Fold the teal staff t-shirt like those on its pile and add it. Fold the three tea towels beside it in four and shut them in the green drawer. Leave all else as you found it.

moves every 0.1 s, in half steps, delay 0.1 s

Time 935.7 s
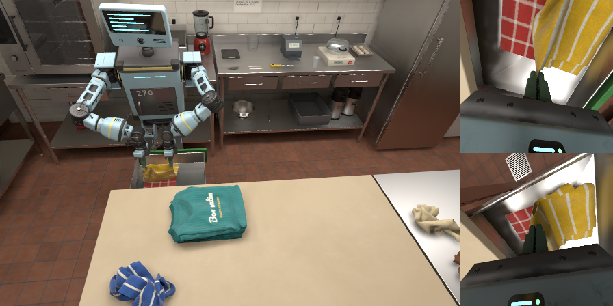C542 R378795545501599486510514599002e307714558 L419796550502599486490514599003e481700576

R501510490497498500500 L501508490494500500500
R502516483494496500500 L502514483494500500500
R502518477492496500500 L502518477493500499500
R502520474492496500500 L502520477490498499500
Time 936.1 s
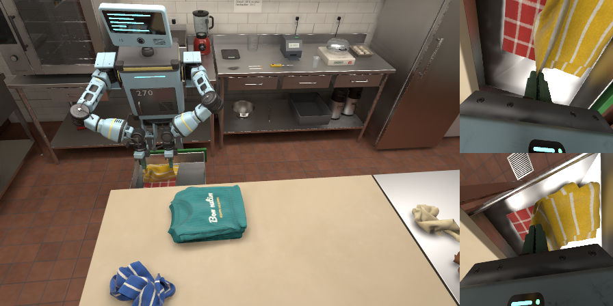C542 R379797543502599484509516598002e308715559 L420798547501599483490517598003e480701576

R502522474490496499500 L502518477490498499500
R502520474490496499500 L504518476492500500500
R504520476492496500500e510504498 L502518477492500500500e490508496
R505520474492496500500 L502518477490500499500
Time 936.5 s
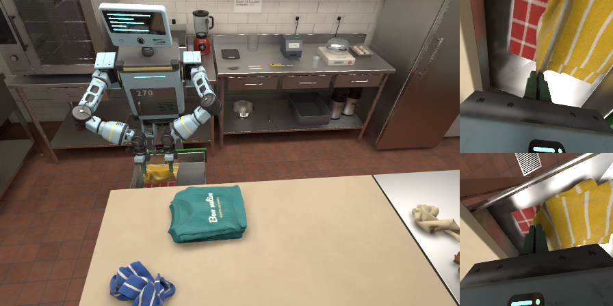C542 R379802538502597477506523597002e309717559 L420802542502597477490523597003e479704575

R502520474490496499500 L501518476490500499500
R502520477490494499500 L504520476490500499500
R502520474490494502500 L502520477490500499500
R505518474490496502500 L502518477492500500500
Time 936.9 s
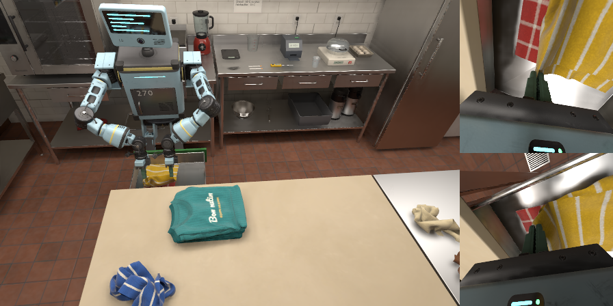C542 R380806532503595471503529596002e311719559 L421806537503595470490530595003e477707575

R505518474492496500500 L502518477492500500500
R502520474490496499500 L502518477490500499500
R502520474489496500500 L504518476490500499500
R504518476490494502500 L504518476490500499500
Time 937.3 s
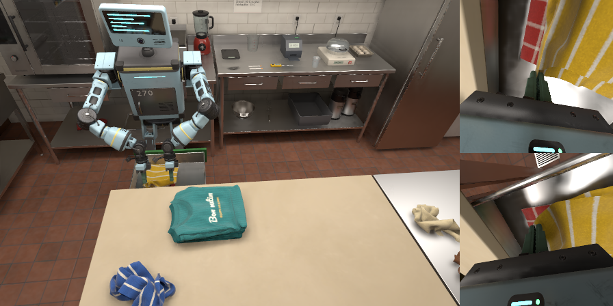C542 R380811526504593464499536593002e314721560 L421811532504593463490537592003e475711575

R505518474490494502500 L502520477490500499500
R504518473490496502500 L502518477490500499500
R504518473490496499500 L502518477490500499500
R504518476490496499500 L504518476490500499500
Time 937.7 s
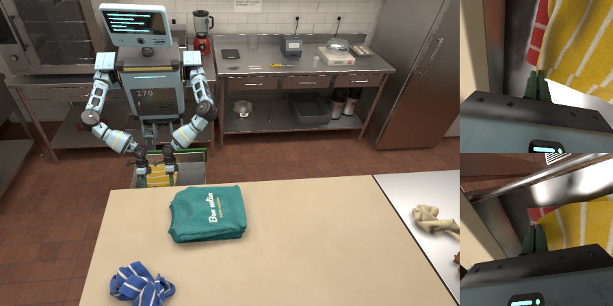C542 R381815520504590457495543590002e317724560 L422815527504590457490543590003e473715576

R502520477490496502500 L502520477490500499500
R504520476490496502500 L502522477490500499500
R505522477492496500500e518510504 L502522477492500500500
R502518483492498500500 L502516483493500499500
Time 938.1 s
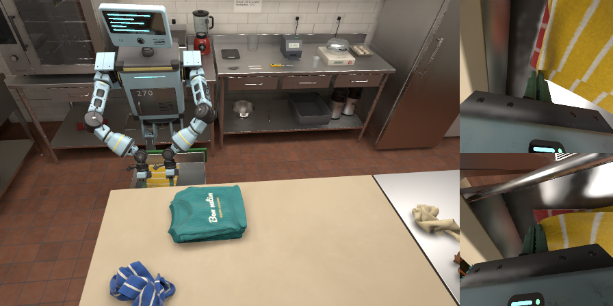C542 R381819515505587451492549587002e320728562 L423819522505587450491550586003e470720576

R501510487494498500500 L501510487
R501506496497498500500 L500506494497500500500
hold
R500500500
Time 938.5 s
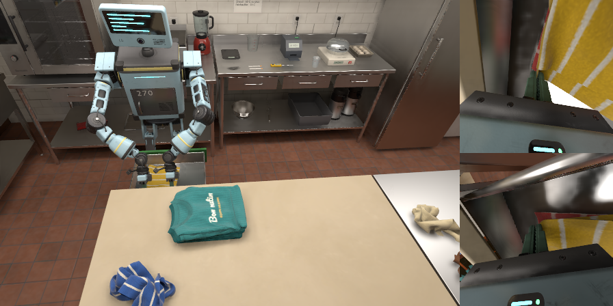C542 R382822512506585448491553584002e322729562 L423822519506585447491553584003e468723577

hold
R499500499500500500510 L501500499500500500508
R500500497500500500509 L500500497
R501498496500500500507 L501498496500500500512
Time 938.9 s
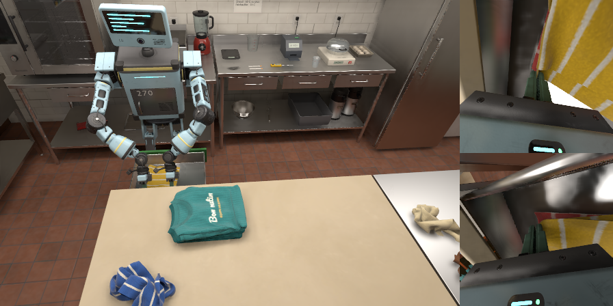C542 R382822512506585447491553584009e322729562 L423822519505585447491553584004e468723577

R501498496 L498498496
R500498494500500500506 L500498494500500500505
L500498497
R500494497500500500506 L501494496500500500507
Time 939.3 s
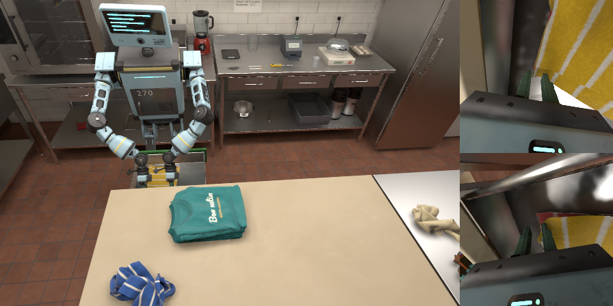C542 R382822511506585447491553584021e322729562 L423822518505585447491553584021e468723577

R499480501503500500500 L500482497503498500500e498480493
R499466507 L500468500504498498500
R497462511504500501500 L499462504506500500500
R496464516507500501504 L499464510507500501503
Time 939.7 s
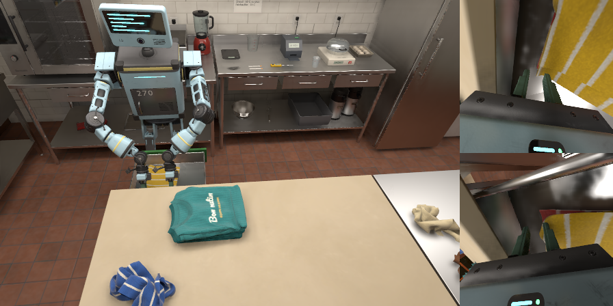C542 R382818511506585448491552585027e320726561 L423818517506585448490552585028e468719576

R499464516508500500500 L499462513507500501500
R498464517509502503500 L499464516508500500500
R496466518509500503500 L498464517508500500500
R499466518507500501500 L498466520507500501503
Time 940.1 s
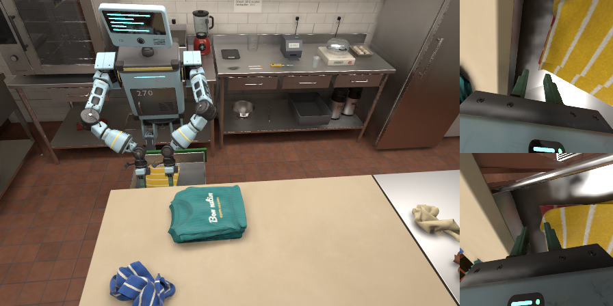C542 R381810515505588453491547588031e317721559 L423810520506588453490547588031e472712575

R496466518507500501500e488472492 L499468518507500501500
R498464520508500500503e488470492 L499466518510500501500
R498466520510500501500 L499464518510500501500
R498466520510500501500 L496464518510500501500e507466498
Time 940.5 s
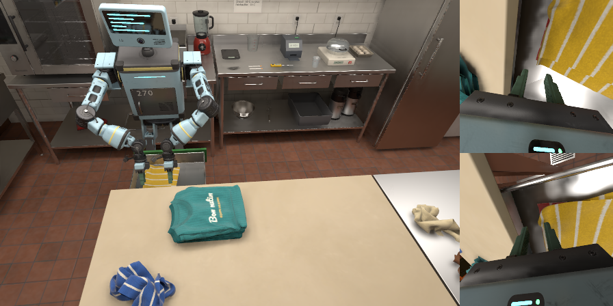C542 R381802519504591459490542590034e314715558 L422802524505591459490541590034e475706574

R496464518511500503500 L496466518511500500500
R496464518511500503500 L499466518513500501500
R498468520511500503500 L498466520511500503500
R499466518513500501500 L498464517510500501500
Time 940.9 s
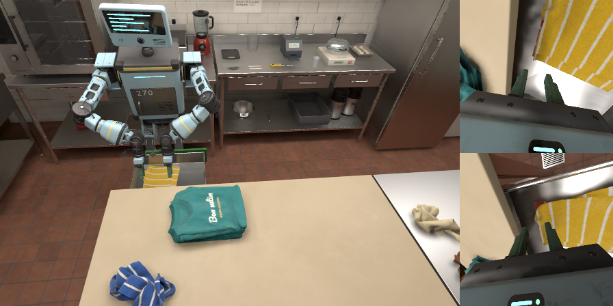C542 R380794524503594466490534594034e311709557 L422794528504594467490534594034e477699574

R496466518513500501500 L499466518513500501500
R495464520510500501500 L498464520513500501500
R498466520510500501500 L498466520511500500500
R498466520511500503500 L498466520511500500500
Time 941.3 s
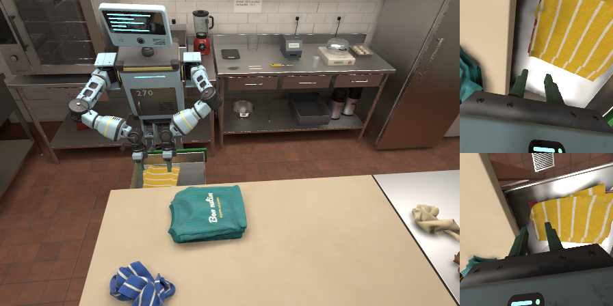C542 R380786528503597475490526596034e309705556 L421786533503597475489525596034e480694575

R498466520511500503500 L498466520511500503500
R498466520513500501500e494476497 L499464518511500503500
R496472516510500501500 L499472516510500501500
R497482511507500501500 L497482511506500500500e500484500
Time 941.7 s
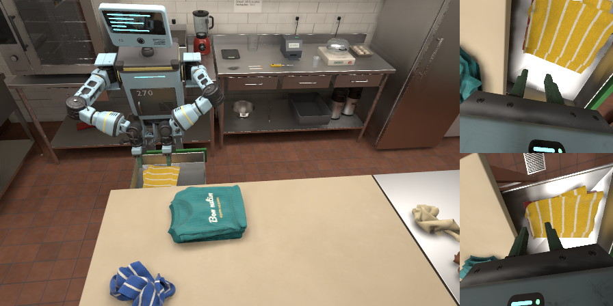C542 R380778533502599483489517598034e308700556 L421778537502599483489517598034e482689576

R500490506 L499490504503500500500
L500498503
hold
hold
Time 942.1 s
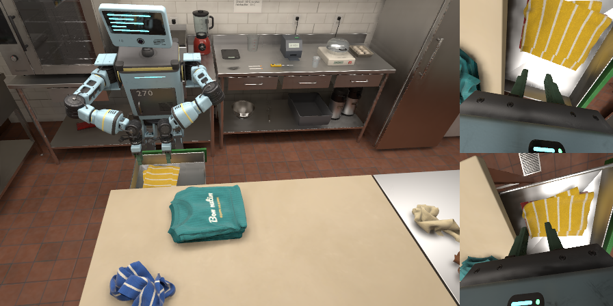C542 R379776534502599486489514598034e307699556 L420776539502599486489514598034e482687576

R489496497499508499500 L504496501
R477494495496518496500 L509492505
R464490494494526494500 L513486510503500500500
R455488493494532492500 L517484511
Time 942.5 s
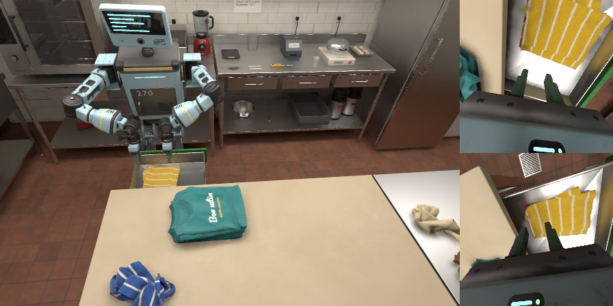C542 R376775533502599484499516599034e304699556 L422774539502599486489514598034e483686576

R450486491493536490500 L519482512503500500500
R449488493493536490500 L519482512
R452486493493536490500e452492518 L519482512503500500500
R450486491494536492500e455490521 L519482512
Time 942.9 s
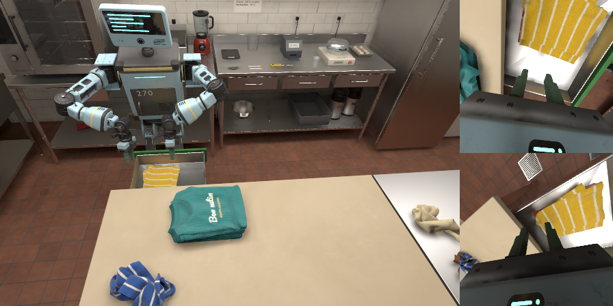C542 R365772532504597478526521594034e293698560 L426770542502599488489512599034e488684579

R450486491493536493500e457494522 L519482512503498500500
R450486491491536492500e455498524 L519482512503498500500
R449488493493536490500e455500524 L519484512503500500500
R449486493494536492500 L520482511503500500500
